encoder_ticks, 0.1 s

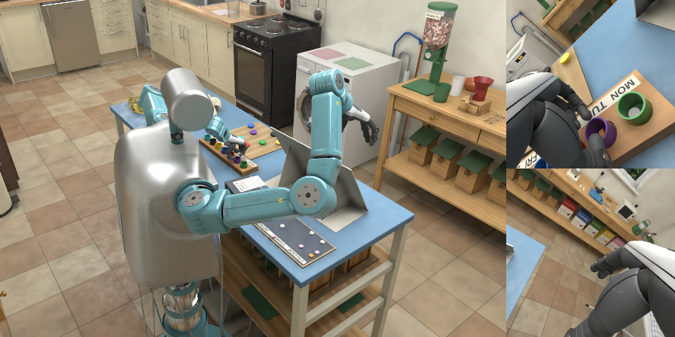R joints 114 38 -55 90 75 -113 44, 489 -231 487, 0 0 -100, 100 0 0, 96, tips 15 -12 123, 21 106 124, 4 106 125. L joints 77 95 -102 115 38 -41 69, 389 494 44, 0 0 -100, -94 -35 0, 12, tips 18 -28 106, 18 -66 108, 6 -43 72. Torso joints 369. Base. Camera -134 -1122 1090, 29 79 -55, 94 -35 0
3344,2478,1424,3067,2898,761,2552,96,15,-12,123,21,106,124,4,106,125,2927,3125,884,3360,2485,1577,2833,12,18,-28,106,18,-66,108,6,-43,72,369,0,0,2048

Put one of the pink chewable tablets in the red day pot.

3344,2479,1425,3068,2898,761,2552,96,15,-12,123,21,106,124,4,106,125,2927,3128,886,3369,2486,1575,2827,12,17,-27,106,18,-66,108,6,-43,74,369,0,0,2048
